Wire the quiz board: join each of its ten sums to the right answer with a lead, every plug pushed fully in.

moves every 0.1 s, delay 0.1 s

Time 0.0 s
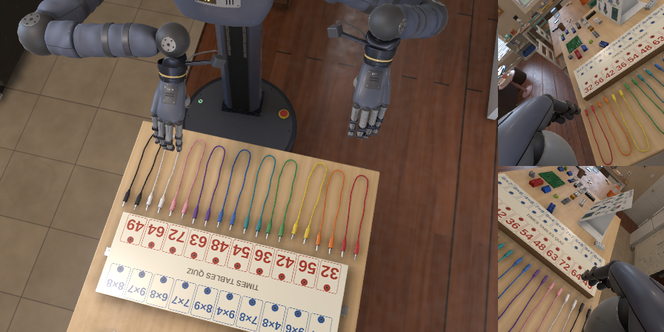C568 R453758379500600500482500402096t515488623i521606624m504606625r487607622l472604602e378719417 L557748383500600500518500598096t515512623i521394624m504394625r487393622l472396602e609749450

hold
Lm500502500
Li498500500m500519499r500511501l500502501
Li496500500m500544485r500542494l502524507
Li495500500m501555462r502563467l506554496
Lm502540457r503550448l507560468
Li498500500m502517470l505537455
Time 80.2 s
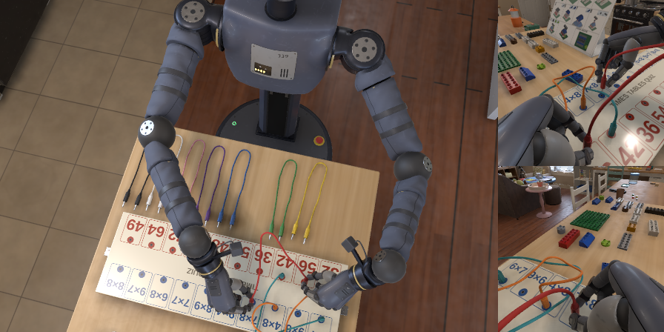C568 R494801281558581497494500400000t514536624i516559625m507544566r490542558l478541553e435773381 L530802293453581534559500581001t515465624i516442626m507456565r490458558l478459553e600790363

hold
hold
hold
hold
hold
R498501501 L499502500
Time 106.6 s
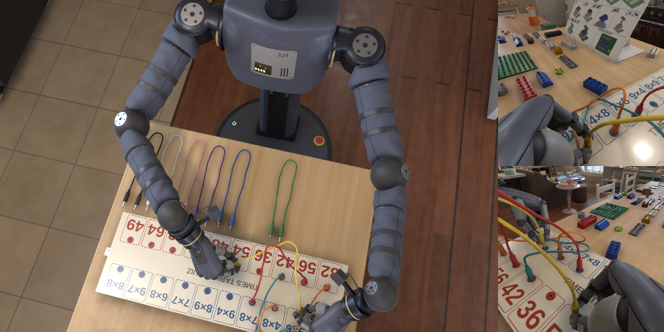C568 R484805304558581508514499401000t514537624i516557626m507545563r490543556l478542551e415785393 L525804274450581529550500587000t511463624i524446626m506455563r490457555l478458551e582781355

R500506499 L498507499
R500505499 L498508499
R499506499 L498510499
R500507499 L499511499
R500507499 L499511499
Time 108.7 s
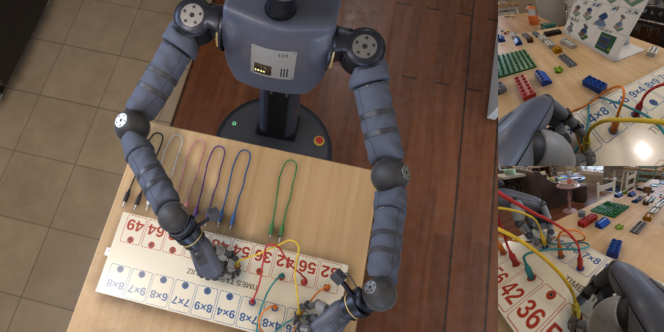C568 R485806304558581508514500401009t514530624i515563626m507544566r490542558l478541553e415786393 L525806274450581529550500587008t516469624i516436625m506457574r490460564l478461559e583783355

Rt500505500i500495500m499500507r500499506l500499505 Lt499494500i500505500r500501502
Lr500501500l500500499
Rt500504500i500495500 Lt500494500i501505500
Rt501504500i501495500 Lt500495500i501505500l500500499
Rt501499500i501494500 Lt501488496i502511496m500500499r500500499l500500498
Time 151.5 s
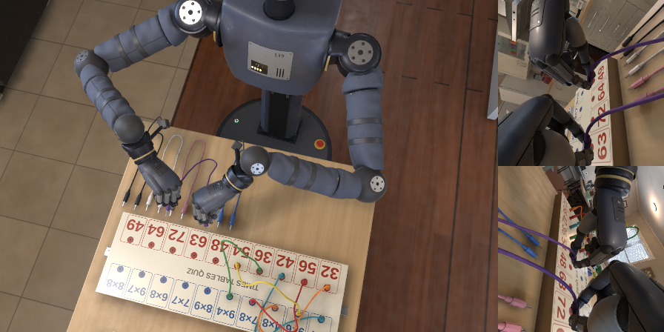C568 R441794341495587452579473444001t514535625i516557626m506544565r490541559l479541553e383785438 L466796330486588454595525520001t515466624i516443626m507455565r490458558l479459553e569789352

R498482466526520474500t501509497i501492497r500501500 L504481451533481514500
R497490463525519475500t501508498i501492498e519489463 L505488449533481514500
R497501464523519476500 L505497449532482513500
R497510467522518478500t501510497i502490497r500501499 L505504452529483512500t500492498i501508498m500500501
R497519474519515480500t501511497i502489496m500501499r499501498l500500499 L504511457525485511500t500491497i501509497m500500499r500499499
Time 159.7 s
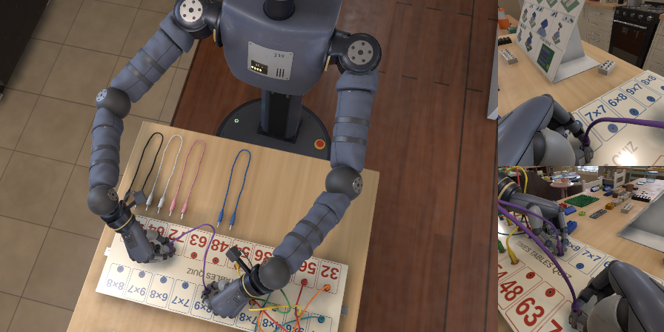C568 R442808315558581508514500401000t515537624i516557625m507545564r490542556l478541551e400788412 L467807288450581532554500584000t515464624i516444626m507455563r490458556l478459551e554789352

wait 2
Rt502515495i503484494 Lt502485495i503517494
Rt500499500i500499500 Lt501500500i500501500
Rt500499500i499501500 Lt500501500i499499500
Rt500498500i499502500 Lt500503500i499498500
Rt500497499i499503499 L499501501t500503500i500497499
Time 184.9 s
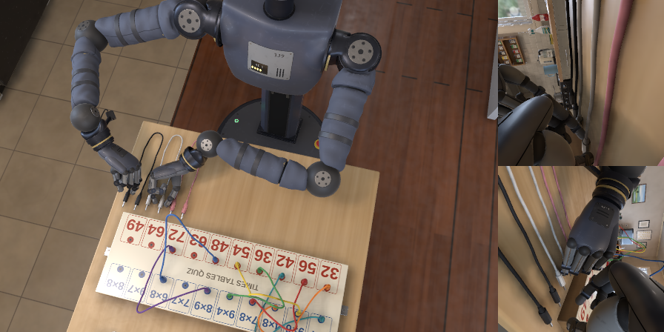C568 R410807356488574434597495477009t515530624i515564626m507544574r490540566l479539559e379786466 L432819351478557421597505476008t513470624i515437625m506456574r490460566l478461560e541791356

hold
Lt503497500i500504500
Lt502496500
Li500505500
L500502499501500500500t502496500i501506500
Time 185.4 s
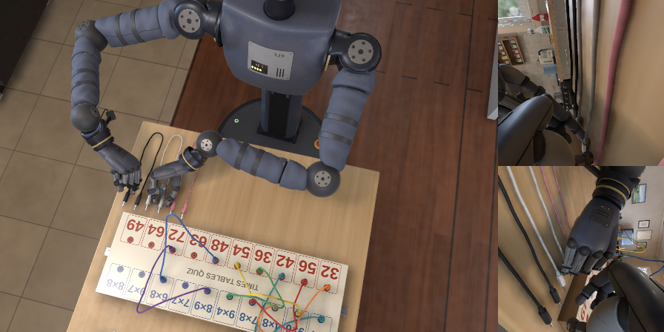C568 R410807356488574434597495477009t515530624i515564626m507544574r490540566l479539559e379786466 L432819351478557421597505476006t513468624i515438626m506456574r490460566l478461560e541791356

Lt502496501i501506500
L501502499t502496500i501507499
Lt501495500i501509499
Lt502496499i501507498
Lt502491497i502511496m500500498r500500498l501500498
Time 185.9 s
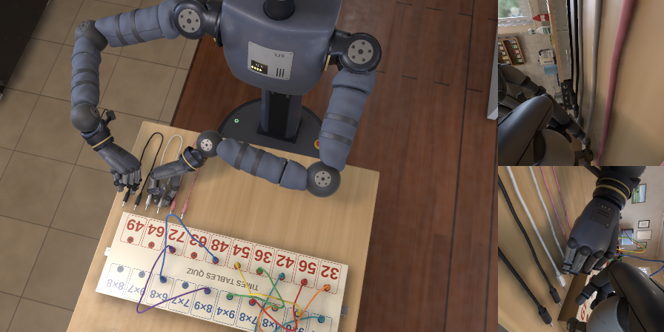C568 R410807356488574434597495477009t515530624i515564626m507544574r490540566l479539559e379786467 L432819351477557421597505476001t513465625i516442627m506456574r490460566l478461560e541791356

Lt503486495i503515494m500500497r500500497
L501501499t503484494i502513494m500500497r500500497l501500497
L503496498t503484495m500500497r500500497
R503500499 L507491497t503485495m500500497r500500497l501500497
R512501497498500501500 L518487495t503489497i502512496m500500497r500500497e516490492
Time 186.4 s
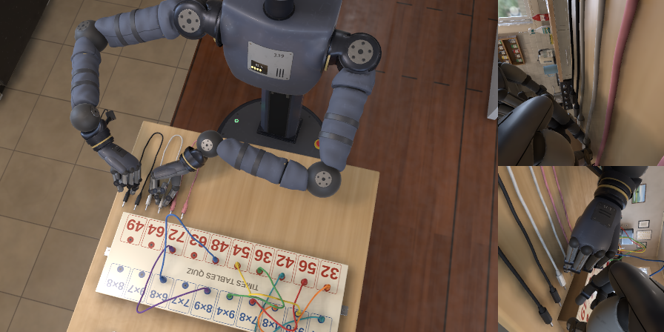C568 R410807356488574434597495477009t515530624i515564626m507544574r490540566l479539559e379786467 L432818351478557421597505476000t513465624i516444626m506456570r490460562l479461556e541790356

R523504495496500501500 L528488494t503493498i502508497m500500497r500500497l500500498e526490490
R531509494496500501500 L532491493m500500497r500500497l500499498e530493491
R532511493496500501500 L528495494t502491498i501509497m500500497r500499498
R520508496 L516498496t501489497i501510497m500500497r500499498l500499498
R506503499 Lt501491497i501509497m500499498
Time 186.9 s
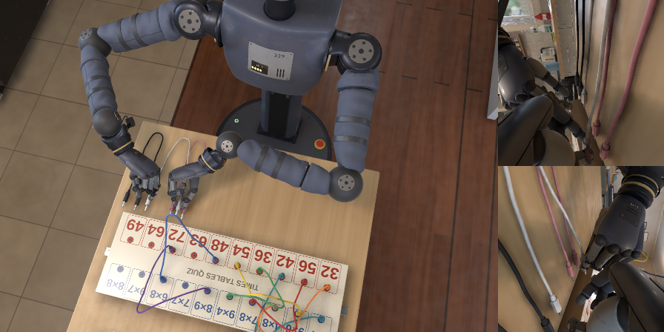C568 R423810353487570430597495477009t515530624i515564626m507544574r490540566l479539559e381791463 L446813347477557421597505476001t515465624i516443626m506456565r490459558l479460553e554787352

R500501501499500500500 Lt501493498i501507498r499499499l500499499
Lm500500501l500499500
Lr500499501l500500501
hold
hold
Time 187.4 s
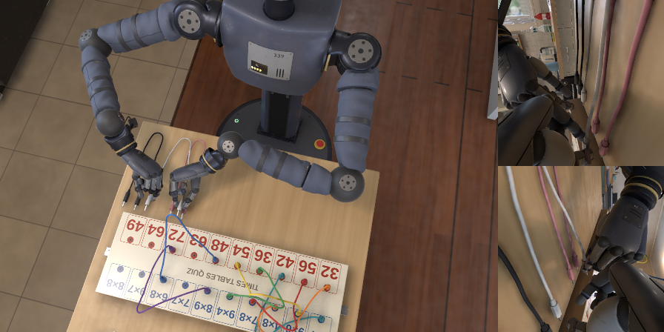C568 R424811353487569429597495477009t515530624i515564626m507544574r490540566l479539559e381792463 L446813347478557421597505476001t514465624i516443626m507456565r490458558l478459552e555786351

R499500500
R499501500
hold
hold
hold
R500505500497502501500
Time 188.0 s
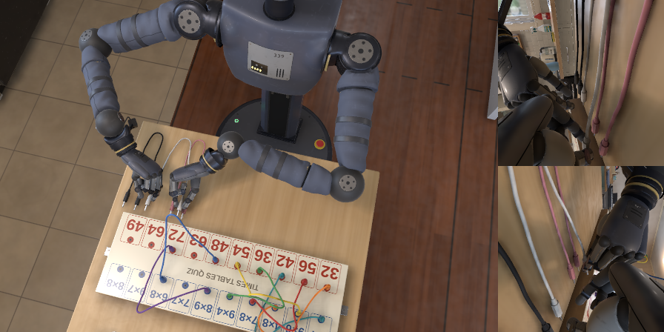C568 R423811353487569429597495477009t515530624i515564626m507544574r490540566l479539559e381792463 L446813347478557421597505476001t514465624i516443626m507456565r490458558l478459553e555786351

R500511501493505502500
R500513502491506503500
R500513501491505503500
R501512501493503501500
R501510501
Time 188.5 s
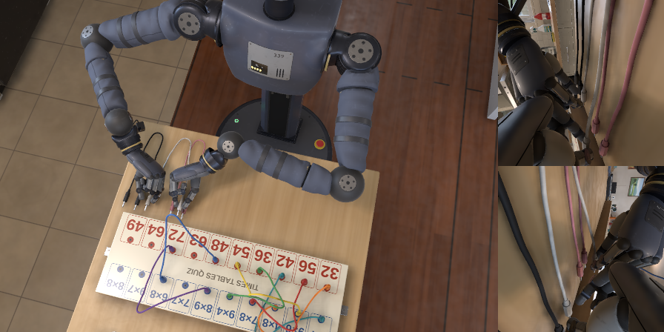C568 R423816353479560423595495471009t515530624i515564626m507544574r490540566l479539559e381793469 L446813347478557421597505476001t514465624i516443626m507456565r490458558l478459553e555786351

R500507500499501501500 Lt500493498i501508497m500500501
R500505500
hold
R500503500
Rt503500501i500500499
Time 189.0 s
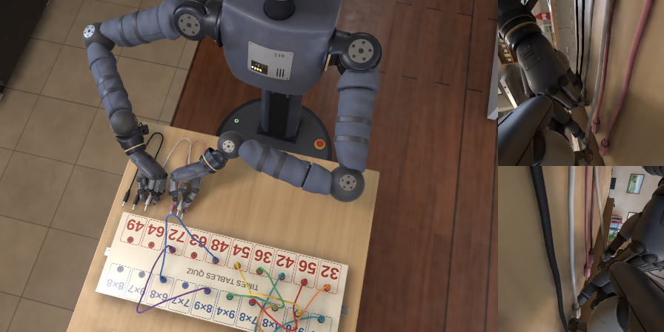C568 R423819353477557421595495469009t513530624i515564626m507544574r490540566l479539559e382794470 L446813348478557421597505476001t514465624i516443626m507456566r490458558l478459553e555786351

hold
Rt503503501i501494500
Rt502505500i500497500
Rt502506500i500495500
Rt502507500i501493500
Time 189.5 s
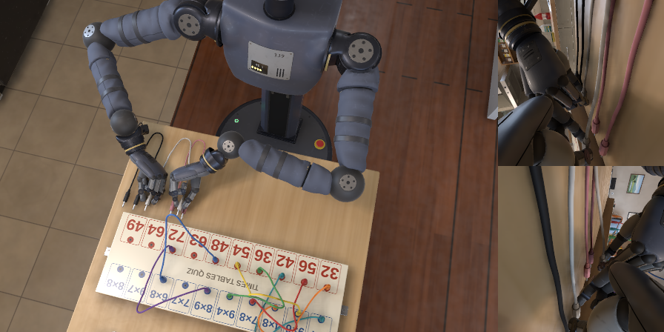C568 R423819353477557421595495469007t513531625i515562626m507544574r490540566l479539559e382794470 L446813348478557421597505476001t514465624i516443626m507456566r490458558l478459553e555786351

Rt502506500i501494500
Rt502506500i501492500
Rt502505498i501493497
Rt502509497i502488496m500500498r500500498l500500498
Rt503514494i503484493m500500497r500500497
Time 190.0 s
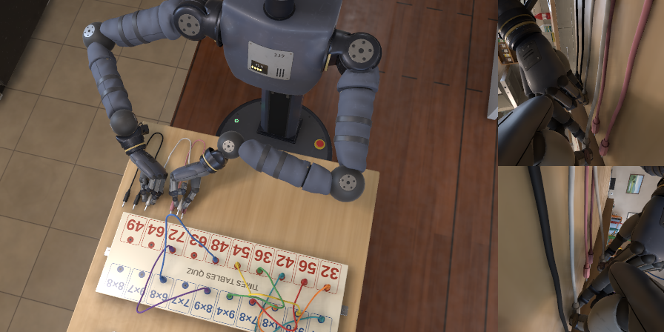C568 R423818353477557421595495469000t513536625i515559627m507544574r490540566l479539559e382794470 L446813348478557421597505476001t514465624i516443626m507456566r490458558l478459553e555786351

Rt503513495i503484494m500500497l501500497
R499502500t502513495i503483494m500500497r500500497
R499497500t502513496m500500497r500500497l501501498 L500495500
R499490499502501498500m500500497l500500498 L500490499501499501500
R499481497504504494500t502512497i502486496m500500497r500500497l500500498 L500484498506497502500
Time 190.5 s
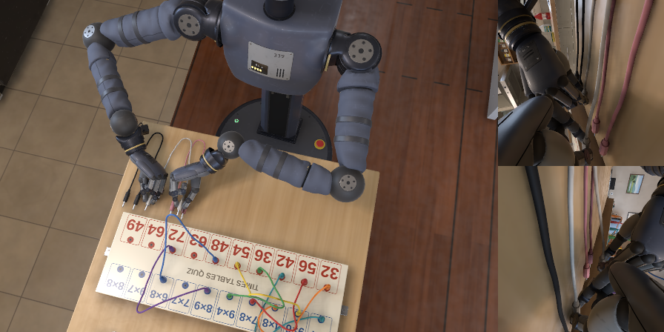C568 R423818353477557421595495469000t514537624i516558626m507544570r490540562l479540556e382794470 L446812347478557421597505476001t514465624i516443626m507456566r490458558l478459553e555786351

R500475495506507490500t502508498i501491497m500500497l500500498 L501479497511494504500
R500470490509511486500i501492498m500500497r500501498l500501498 L502475494516491505500
R500468485512513482500 L502473490521488507500
R499467479515516478500r500502499l500501500 L503472485524486508500
R499467474516518476500 L505472481527485509500e501491498
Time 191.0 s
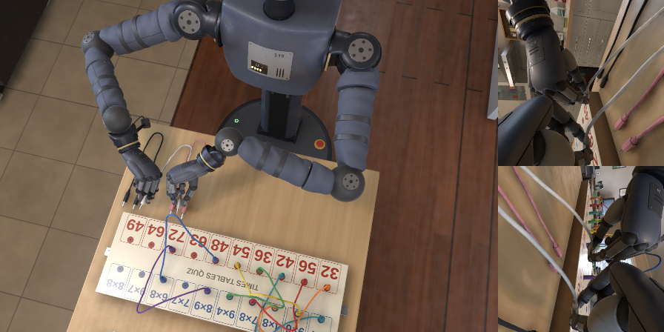C568 R423805349480572433586480453000t514536625i516558626m507544565r490541559l478541553e382794461 L447801345482573434598517492001t514465624i516443626m507456566r490458558l478459553e555783350

R499469468517520474500t501509497m500500501 L507472476529484510500
R498473463518521473500t501508497 L509475472530483511500
R498478459518521472500t501509497i502491497 L510481468531482511500
R497483457518521472500t501510497i502490496m500500499 L511486465531482511500
R496489456518521472500t502512497i502489496r500501499l500500499 L512493463531483511500
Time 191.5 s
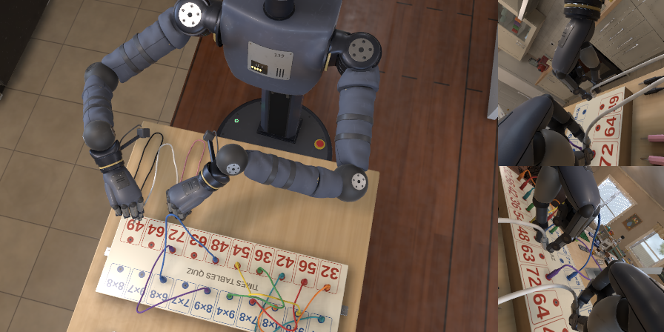C568 R422791332504594465548468418000t514536624i516558626m507544566r490542558l478541553e389793433 L451788333480595477589527535001t514465624i516443626m507456566r490458558l478459553e556780350

R497495456518521473500t502513496i502488496m500501498r500501498 L512499464530483511500
R497502457516519475500t502514495i502487495m500501498l500501499 L512507466527484510500
R497508459514518477500t502515495i502485495l500501499 L511513470525486509500
R497515465513516481500 L509519476522488507500
R497520472511513484500m500500499 L506521482518490506500
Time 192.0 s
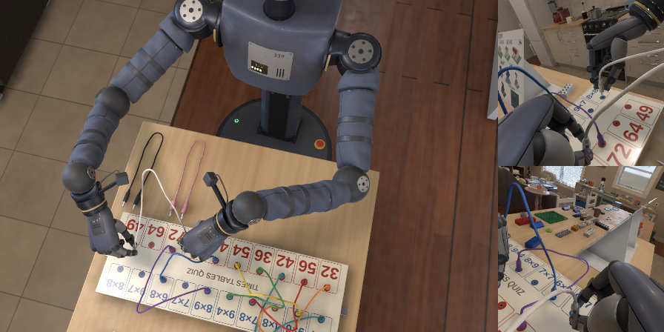C568 R422789309543589488501486401000t514536624i517557626m507545564r490543557l478542552e401786410 L456789316462590521569512572001t514465624i516443626m507456566r490458558l478459553e558785351

R497523480507509489500 L504521489512492505500
R497523487504506493500 L502520494508495503500
R498520493501504497500t503512496i502487495 L501517497
R499516497t502511497i501488496 L500512499
R500508499t502507498i500493497 L500506500
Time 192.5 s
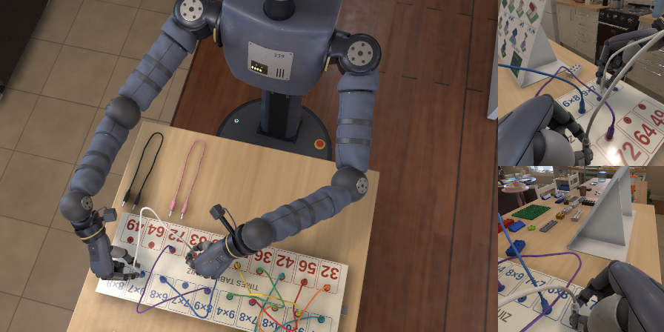C568 R422799299558581492485500401000t513536624i517557626m507545563r490543556l478542551e408786403 L458800310452581535559500581001t514465624i516443626m507456566r490458558l478459553e559792353

R500503500t502508498m500499502r500500501l501499501
Ri501493498r500499501
Rm500499502r500499502
hold
hold
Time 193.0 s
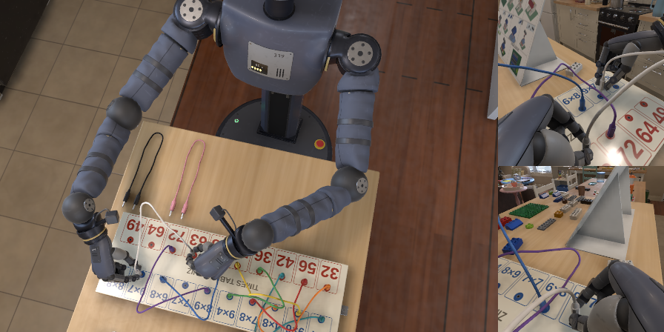C568 R422802299558581491485500401000t514536625i516558626m507544565r490542558l479541552e409787403 L458801310453581534559500581001t514465624i516443626m507456566r490458558l478459553e559793353

hold
hold
hold
hold
hold
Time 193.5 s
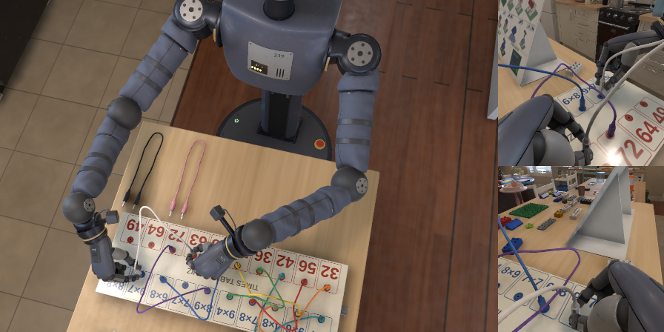C568 R422802299558581491484500401000t514536625i516558626m507544565r490542558l479541552e409787403 L458801310453581534559500581001t514465624i516443626m507456566r490458558l478459553e559793353

hold
hold
hold
R500502500 L501503500501500499500
R500504500 L501505500502500499500
R500505500 L501505501
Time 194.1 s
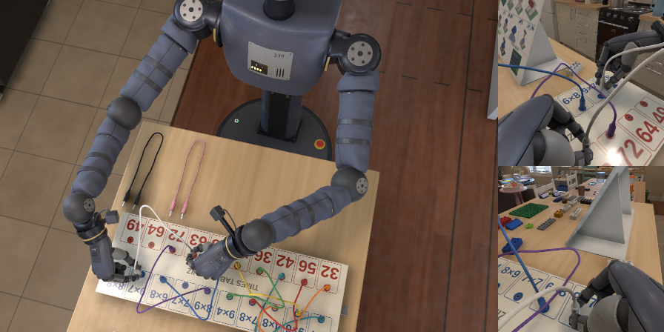C568 R422802299558581491484500401000t514536625i516558626m507544565r490542558l479541552e409787403 L458802310453581535559499581001t514465624i516443626m507456566r490458558l478459553e559793353

R500504500 L500505501
R500503500 L500504500
R500502500 L500503500
hold
R500501500
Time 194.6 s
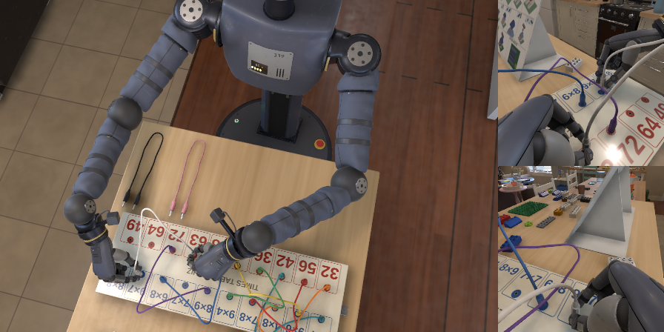C568 R422804299558581491484500401000t514536625i516558626m507544565r490542558l479541552e409788403 L458804311453581536559498581001t514465624i516443626m507456566r490458558l478459553e559794354

hold
hold
hold
R501501500t500509497i502490497m500500501l500500501 L500501500t502493498i502509497
R501502500m500501500r500500499 L499502500t502492498i502510497m500500499
R501503500t500510497l500500499 L499503500r499500499
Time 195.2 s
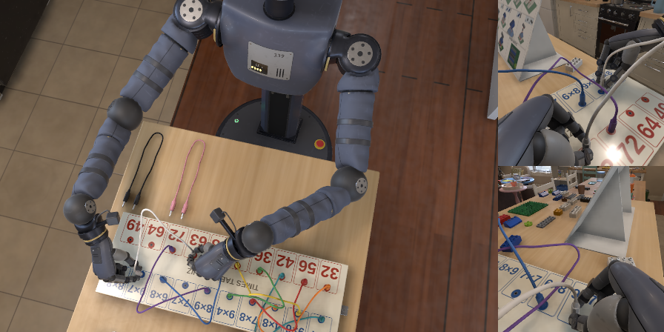C568 R422804299558581491484500401000t514536625i516558626m507544565r490542558l478541552e409788403 L458804311453581536559498581001t514465624i516443626m507456566r490458558l478459553e559794354

Ri501489496m500501499 Ll500499499
R500503500t501512496i502487495m500500498r499501499 Lt501490497i501510496m500500499r500499498
Rt501514496i502486495r499501499l500501499 L500503500t501488497i501512496m500499498
R500503500t501516495i502484495r500501499 Lt502487496i502514495l500500499e502499499
R500504500t501518494i502483494 L500503499t502485495i503515494
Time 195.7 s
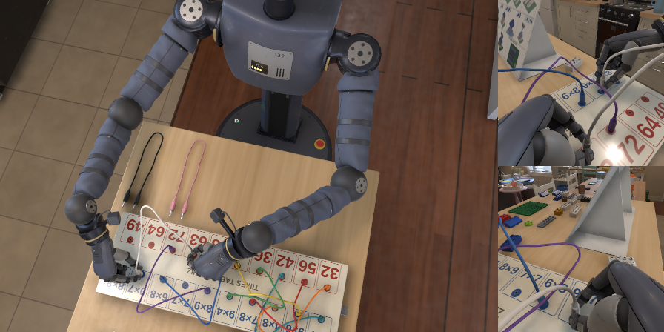C568 R422805299558581490484499401000t514536625i516557626m507545564r490543557l478541551e409789403 L458805311453581536559499581001t515466624i516444626m507455564r490457557l478458552e559794354

Rt502519493i504481492 Lt502483494i503517493
Rr500500499 L499504500t502482494i503518493
R500505500i503481492 L499504500
R500505500 L500505500
R500506499 L500506499
